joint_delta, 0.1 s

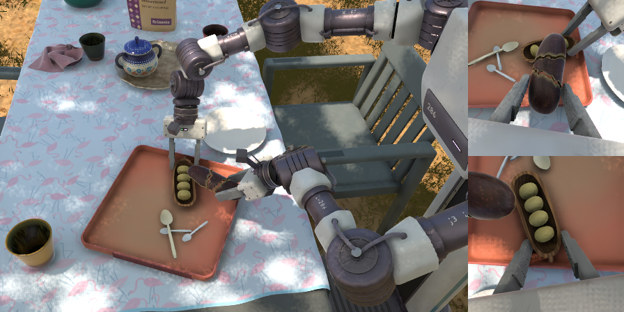R joints 78 28 -100 42 -56 30 -149, 650 -214 21, 9 49 -87, 98 -19 0, 54. L joints 66 13 -91 100 -44 -56 -71, 555 -98 65, 62 -36 -70, -57 -81 -9, 58. Torso joints 676. Camera 677 536 883, -14 -66 -73, -99 15 5

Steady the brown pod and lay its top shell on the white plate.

R500499499498500502499499 L495478552550340514612496
